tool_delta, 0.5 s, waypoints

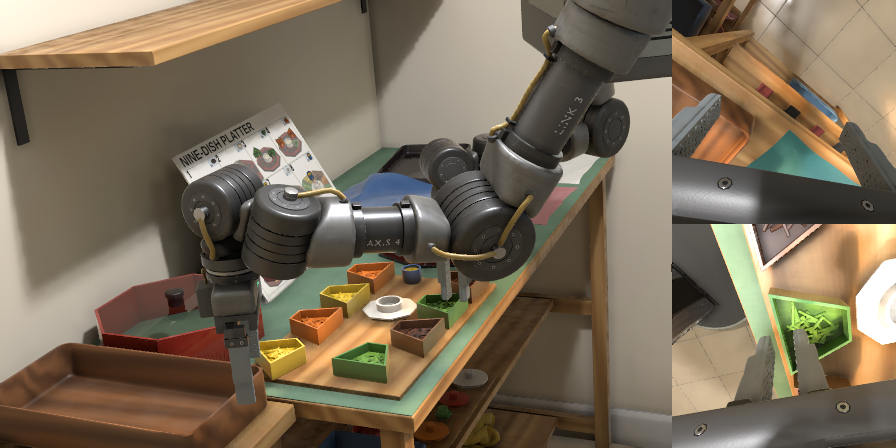R 124 639 1536, 0 100 0, -89 0 46, 19. L -159 539 1118, 0 100 0, 2 0 -100, 110. Base. Camera 695, -3 31 95, 99 10 0

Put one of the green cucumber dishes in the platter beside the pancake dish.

R498499517 L500500500 B500500500
